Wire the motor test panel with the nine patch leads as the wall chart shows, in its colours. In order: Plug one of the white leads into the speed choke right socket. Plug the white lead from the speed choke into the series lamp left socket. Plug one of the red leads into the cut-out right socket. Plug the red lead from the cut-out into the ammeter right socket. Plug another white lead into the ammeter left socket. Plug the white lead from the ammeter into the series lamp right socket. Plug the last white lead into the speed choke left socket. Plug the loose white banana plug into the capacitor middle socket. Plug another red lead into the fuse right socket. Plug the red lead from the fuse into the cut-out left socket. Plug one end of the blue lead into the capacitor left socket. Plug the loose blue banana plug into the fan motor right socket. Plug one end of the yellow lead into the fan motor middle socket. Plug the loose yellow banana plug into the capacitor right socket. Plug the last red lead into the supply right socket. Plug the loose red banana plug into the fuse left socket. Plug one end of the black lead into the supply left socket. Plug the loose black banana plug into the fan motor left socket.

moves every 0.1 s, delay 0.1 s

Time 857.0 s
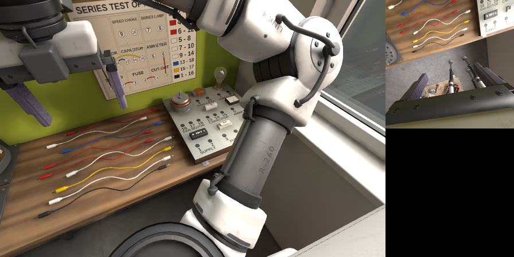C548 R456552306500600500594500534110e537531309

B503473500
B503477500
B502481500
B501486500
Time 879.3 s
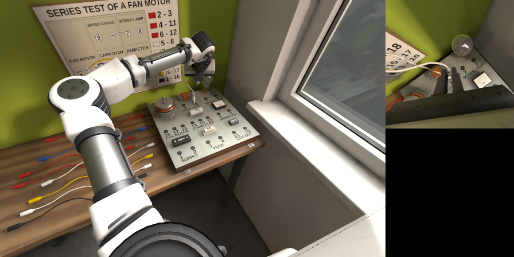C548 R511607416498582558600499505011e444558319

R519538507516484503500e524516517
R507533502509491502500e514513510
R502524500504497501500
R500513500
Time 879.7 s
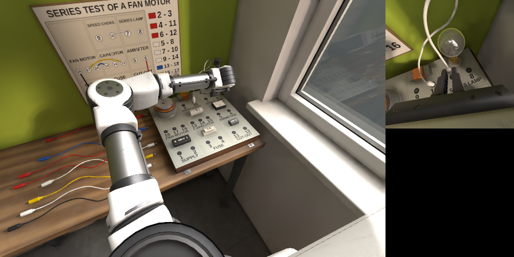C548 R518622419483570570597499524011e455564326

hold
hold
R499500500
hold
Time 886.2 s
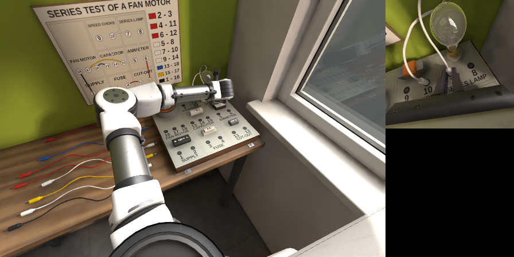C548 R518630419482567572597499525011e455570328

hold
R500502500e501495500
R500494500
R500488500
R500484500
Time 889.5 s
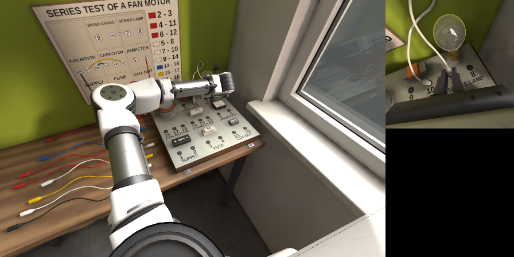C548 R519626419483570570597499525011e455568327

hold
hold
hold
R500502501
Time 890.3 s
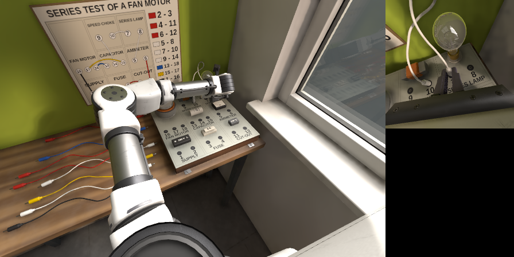C548 R518628419482569570597499525011e455568327

hold
hold
R500501500
R500498499
R501497499
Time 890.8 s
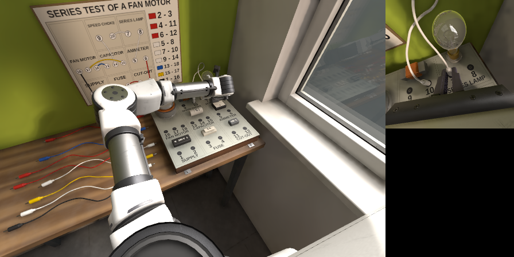C548 R518628419482569570597499525011e456568327

R501497499
R501499498
R501502499
R500506499
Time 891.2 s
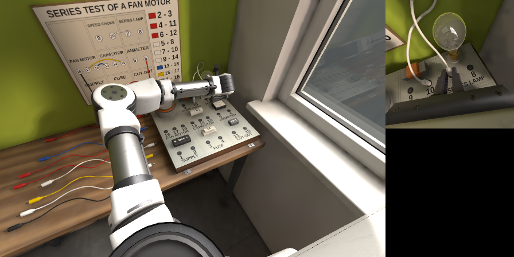C548 R518627419482569570597499525011e455568327

R500508499
R501508499
hold
hold
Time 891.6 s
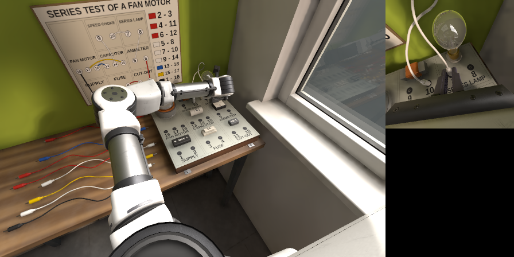C548 R518628419482569571597499525011e455569327

R501504499498500499500
hold
hold
hold
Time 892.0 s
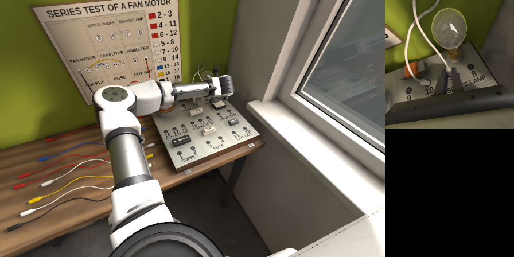C548 R518629419482569570597499525011e456569327

R501508499
R501513499
R501517499e501506501
R501520499e503505502
R501520499e501506501
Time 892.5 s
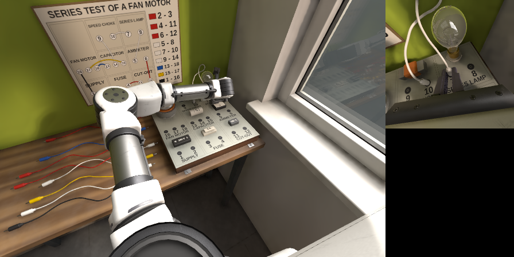C548 R518630419482568571597499525011e456570328

hold
R501514499
R501512499
hold
hold
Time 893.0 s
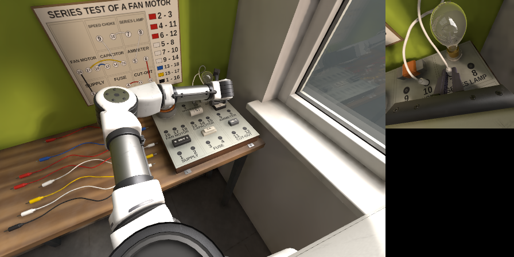C548 R518631419482568571597499525011e456570328

R501509499
R501507499
R501509499
R500512500496500499500
R500513501491500498500
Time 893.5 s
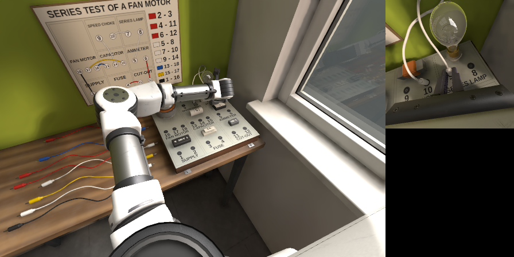C548 R518631419482568571597499525011e456570327

R500513501487501497500
R500512502489501497500
R500512501496500499500
R500512500509499502500e499504500
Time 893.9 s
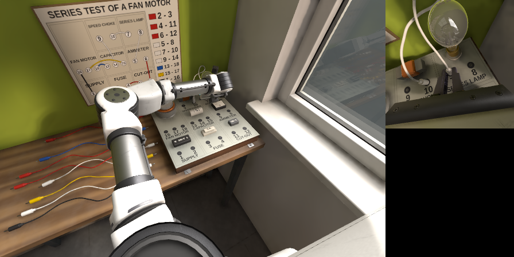C548 R518631419484576564597499525011e456570328

R501512498518500505500e497505499
R501512498514501504500e499505500
R501512498503500501500e500503500
R501511499492500498500
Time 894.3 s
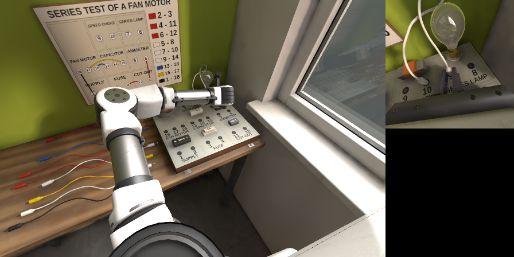C548 R519631419481560578597499525011e456570328

R500511500486500496500
R500511500489501497500
hold
hold
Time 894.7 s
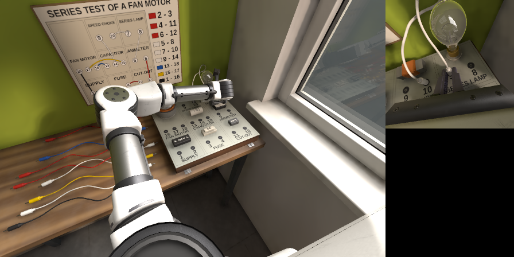C548 R518631419482568571597499525011e456569328

R501506500497500499510
R501502500497500499509
R501501500
R500500500
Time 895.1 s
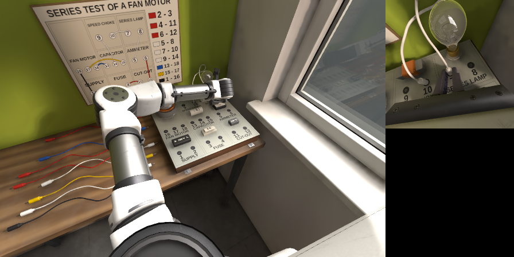C548 R519631419483569570597499525019e456569327

hold
hold
hold
hold
R499498500
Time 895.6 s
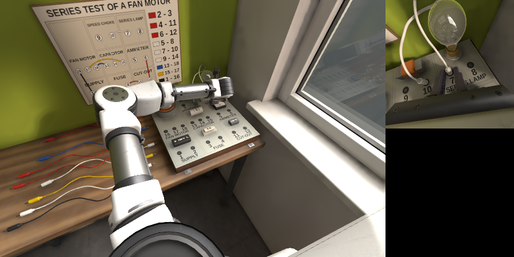C548 R519631419483570570597499525020e456569327

R499496499
R500496499
R500499500
hold
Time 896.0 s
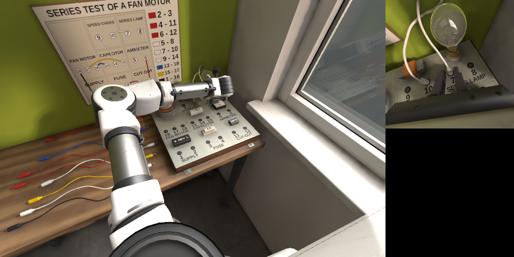C548 R519629418483570570597499525020e455568327

hold
hold
hold
R500500500500500500480
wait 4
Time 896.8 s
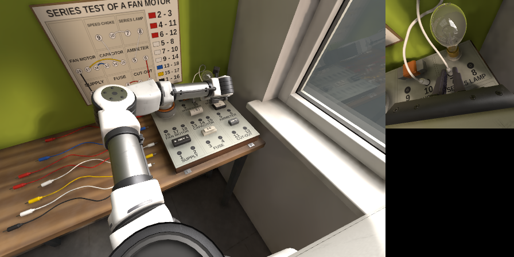C548 R518630418483570570597499525012e455568327

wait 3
R500502500
R500504500
R500508500
R500512500
Re503502502
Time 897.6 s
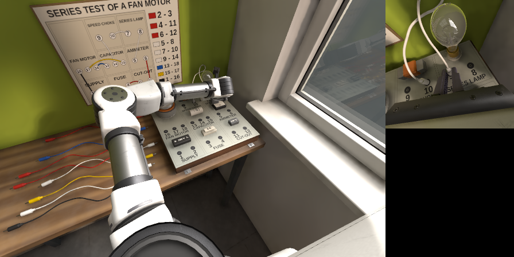C548 R519630419483569570597499525011e455569327

R500512500498500500500
R500511500
R500510500
hold
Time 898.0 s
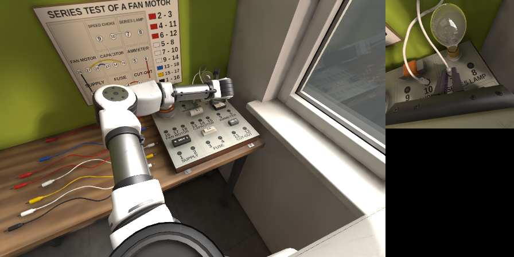C548 R519630419483568571597499525011e456569327

hold
R500504500
R500500500
R500499500
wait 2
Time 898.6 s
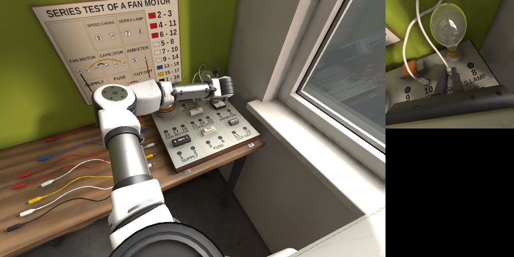C548 R518630418483569570597499525011e455568327

hold
R500499500500500500513
hold
hold
hold
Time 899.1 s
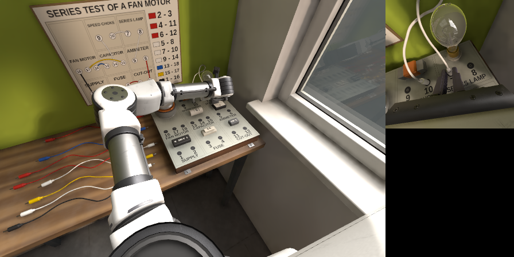C548 R519630418483570570597499525021e455568327

hold
hold
R501498498
R502492491
R504483483
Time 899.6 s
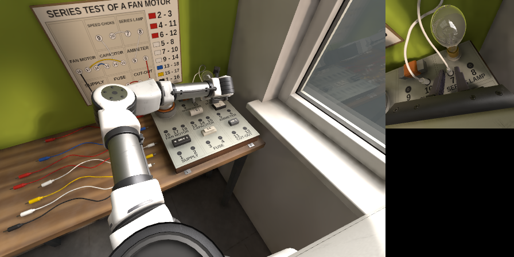C548 R519629418483570570597499525024e455568327

R507472474e494478493
R510464467497496499500
R509459461490487496500
R506457457483479493500e512475499
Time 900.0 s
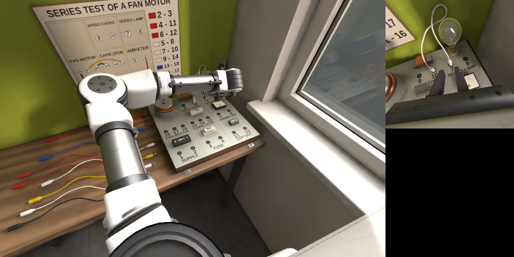C548 R522616406481572567596499529024e453560324

R497460453480476491500e507477497
R485467451481475490500e494485492
R468480454482474488500e477496486
R455494460483474486500e462506479
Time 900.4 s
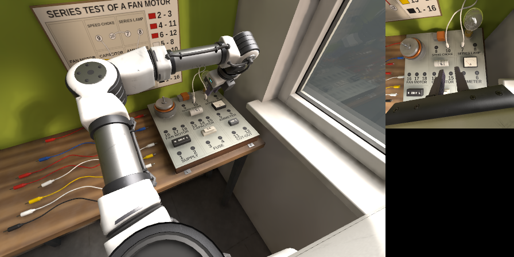C548 R518600386474589537580499560024e454551322

R447506467484474484500e454516474
R444514473486475483500e452523470
R443518476488475482500e452527465
R444518477490475481500e454529460
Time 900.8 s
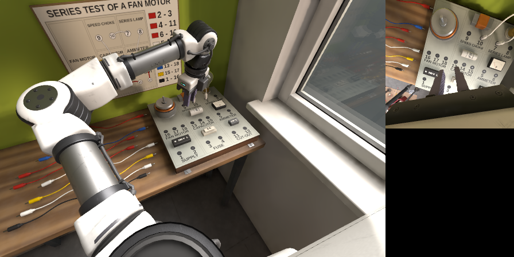C548 R495603373488599508552499585024e436557312

R445517477491476481500e456532454
R446517478493476481500e461533451
R447517479495476481500e466534448
R448517479497477481500e471535445
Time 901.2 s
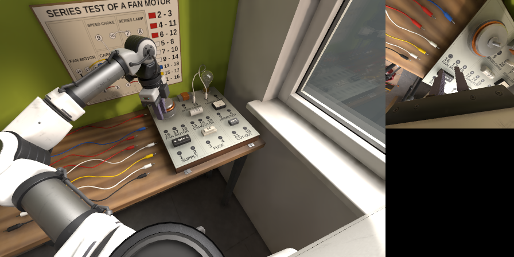C548 R472610363516599497518500598024e417570292

R448517479499477481500e477538442
R448517478501477481500e483539440
R448518479503477481500e490540440
R450520480504478482500e496538443
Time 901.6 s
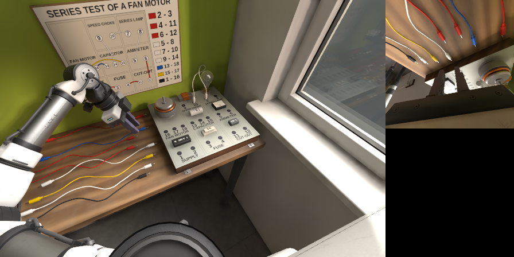C548 R449618354544590507483500599024e406586268

R457520483504481485500e502535453
R468520487504486489500e505530465
R481519492502493495500
R490516496
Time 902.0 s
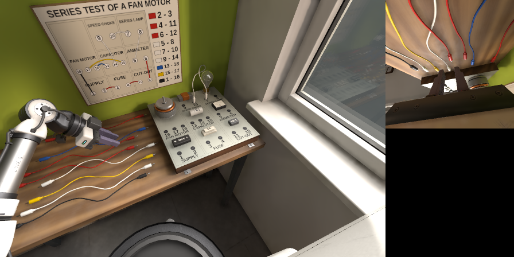C548 R432626348557578525459501591024e406602247

R497508499
R500503500500500500500
R500500500
hold
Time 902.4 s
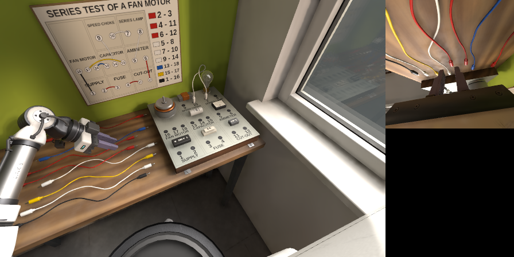C548 R431629348557578525459501591024e407604245

R502500501501500500500
R508504505502500497500
R515508509504501493500
R521513512505501490500
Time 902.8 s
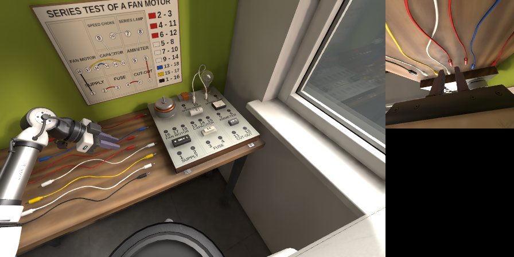C548 R433630349560576526459500591024e408606245

R521517512505501489500
R515518509504500491500
R507518504503500494500
R502515501
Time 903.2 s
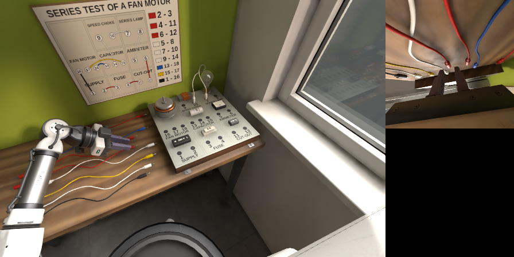C548 R440637353570565530460500592024e412617247

R501511500e502503498
R500506500
hold
hold
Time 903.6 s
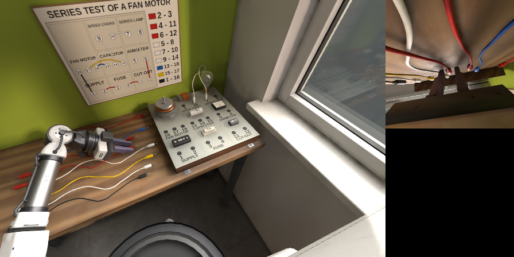C548 R440641353571563531460500592024e413619247

R500503500500500501476
hold
hold
hold
hold
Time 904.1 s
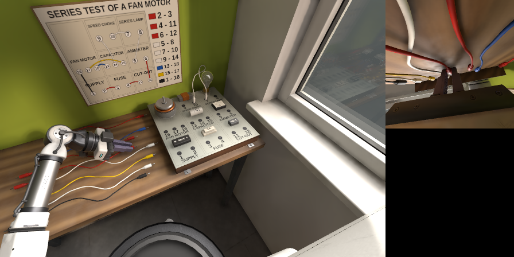C548 R441641353571563531460500592011e413620247

hold
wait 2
R501492502499500501500
R505481502499502503500
R518473503497508508500
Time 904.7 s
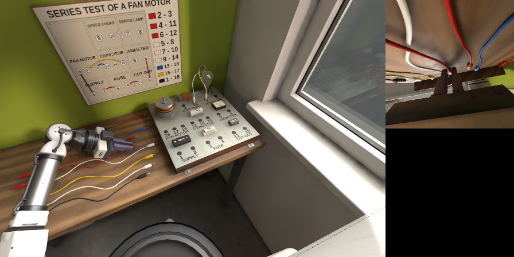C548 R441639353570564530460500592011e413619247

R532471505495514513500
R545474507495518518500e489457543
R553478509496521521500e494453550
R557481509497521521500e502454557
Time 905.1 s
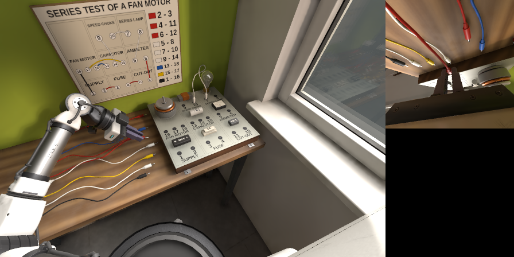C548 R456627355559580511482499598011e408605259

R557483509499521521500e510457559
R557486509501521521500e518459560
R558486509502521521500e525458560
R558486509504521521500
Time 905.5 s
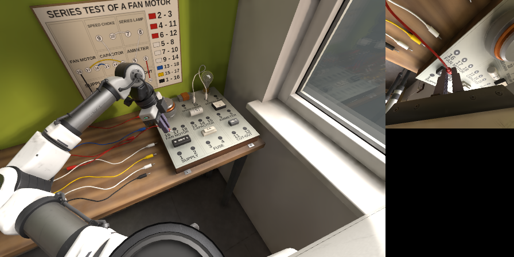C548 R481620359532595496514499599011e412586284

R558485509506521521500
R558484510508521520500
R559485510509521520500e553463548
R559486510511521520500e558462542
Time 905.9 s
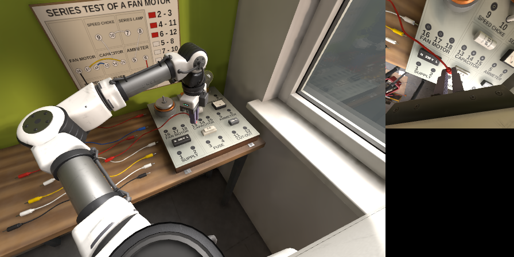C548 R507613363500600501544499590011e429569308

R560485510513522519500
R561486510514522517500
R562489510516522516500e565478524
R561500510518522515500e563482518
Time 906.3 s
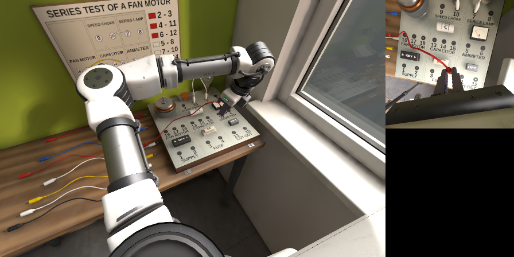C548 R533608367477594524571499571011e456556324

R558511509518522514500e558491514
R541525506516520511500e541502510
R523535504513516507500e522509507
R508533502508509504500
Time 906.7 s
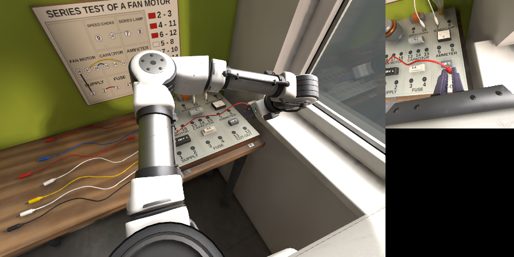C548 R554615369472579555589500546011e480551331

R502524500
R500512499
hold
R499501500
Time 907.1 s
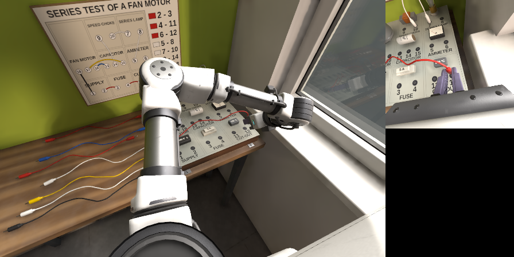C548 R555623370473575560591500541011e483556332

hold
hold
hold
R501505498
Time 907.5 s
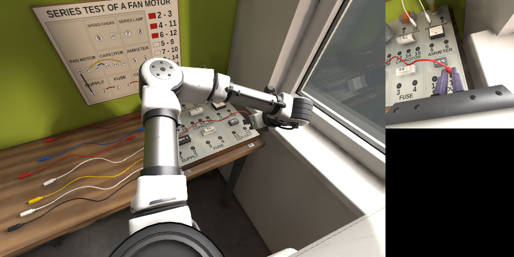C548 R555623370473576560591500542011e483556332

R503509497499500499500
R503509497
R501506499
R500506500
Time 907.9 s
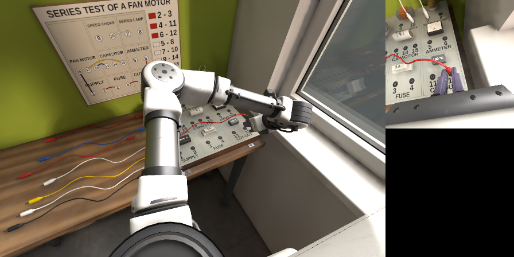C548 R556626369473576559591499542011e483558333

R500507500
R500505500
hold
hold
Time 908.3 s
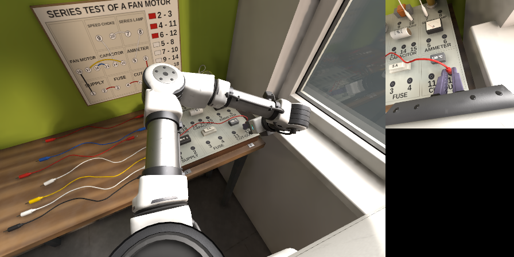C548 R556628369473576559591499542011e483559333

hold
R500506500e502499500
R500510500
R500513500
R500515501
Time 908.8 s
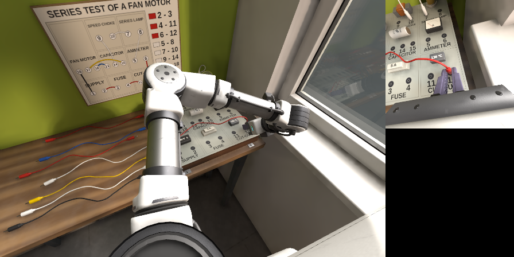C548 R556630369473576559591499542011e484559334

R500512500
R500511500
R500506500
R500500500
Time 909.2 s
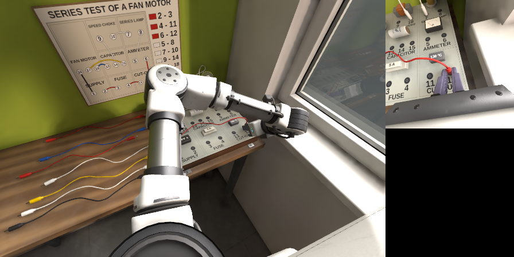C548 R556631369473575561591499542011e485560334

R500499500
hold
hold
R500499500500500500513
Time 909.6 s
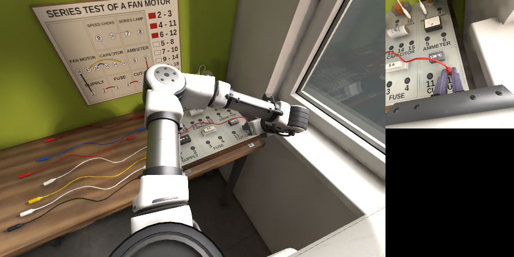C548 R556630369474576559591499542011e484560334

hold
hold
hold
R502496497
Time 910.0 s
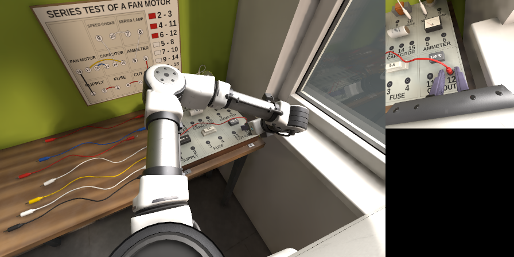C548 R556630369474576559591499542024e484560334

R505488491
R505476485e502483496
R501463483500501500500e498476493
R492461485494506499500
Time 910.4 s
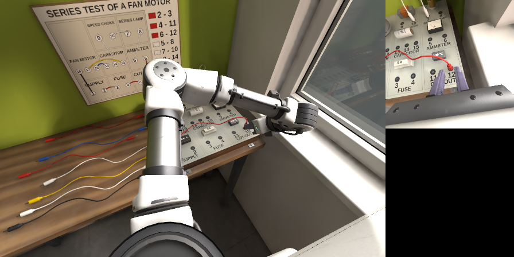C548 R557623364474576559591499541024e484556333

R479471490484516495500
R469483496477523494500
R464490499475526494500
R463495501475526496500
